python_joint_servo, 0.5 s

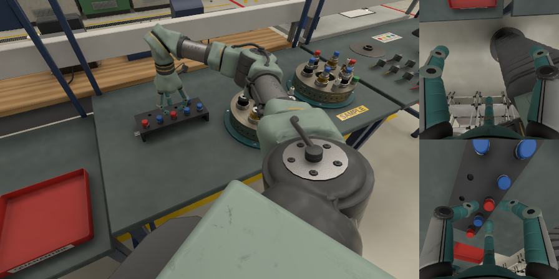R joints 72 57 -67 78 -141 117 7, 534 -447 99, 0 0 -100, -88 47 0, 42, tips 0 -29 146, 25 14 147, -25 14 146. L joints 117 34 -78 117 -102 128 -46, 356 126 364, 0 0 -100, 0 -100 0, 142, tips 0 82 147, 71 -41 147, -71 -41 147. Torso joints 418. Base. Head -53 49. Camera 74 -64 583, 39 -53 -75, -80 -60 0
right.servo_j([1.259, 0.987, -1.171, 1.355, -2.456, 2.047, 0.123])
right.gripper.move(0.042)
right.move_thumb(0.000, -0.029, 0.146)
right.move_index(0.025, 0.014, 0.147)
right.move_middle(-0.025, 0.014, 0.146)
left.servo_j([2.049, 0.591, -1.367, 2.044, -1.788, 2.231, -0.807])
left.gripper.move(0.142)
left.move_thumb(0.000, 0.082, 0.147)
left.move_index(0.071, -0.041, 0.147)
left.move_middle(-0.071, -0.041, 0.147)
torso.move(0.418)
base.move(0.000, 0.000, 0.000)
head.move(-0.925, 0.849)

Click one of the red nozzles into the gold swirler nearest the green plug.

right.servo_j([1.241, 0.984, -1.165, 1.353, -2.453, 2.030, 0.131])
right.gripper.move(0.036)
right.move_thumb(0.000, -0.024, 0.146)
right.move_index(0.021, 0.012, 0.147)
right.move_middle(-0.021, 0.012, 0.146)
left.servo_j([2.049, 0.591, -1.368, 2.043, -1.788, 2.230, -0.808])
